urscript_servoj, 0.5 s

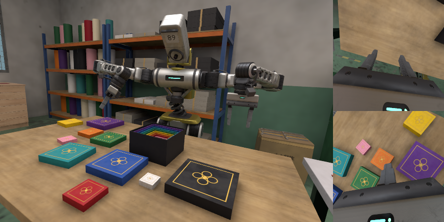R joints 107 59 -106 130 -112 99 -59, 401 -292 941, 33 -41 -85, -79 -62 0, 0. L joints 90 81 -83 115 94 -97 34, 362 369 937, 0 0 -100, 1 -100 0, 61. Torso joints 354. Base. Camera 1074 326 1097, -92 -35 -19, -36 93 5
servoj([1.8652, 1.0327, -1.8563, 2.2707, -1.9488, 1.7361, -1.0379]) # right
rq_move(255) # right
servoj([1.5786, 1.4203, -1.4450, 2.0108, 1.6322, -1.6903, 0.6020]) # left
rq_move(114) # left
set_torso([0.354])
set_base([0.000, 0.000, 0.0000])

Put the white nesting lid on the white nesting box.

servoj([1.8637, 1.0241, -1.8552, 2.2659, -1.9468, 1.7380, -1.0342]) # right
rq_move(254) # right
servoj([1.5781, 1.4273, -1.4441, 2.0137, 1.6319, -1.6885, 0.5979]) # left
set_base([0.000, 0.000, -0.1254])
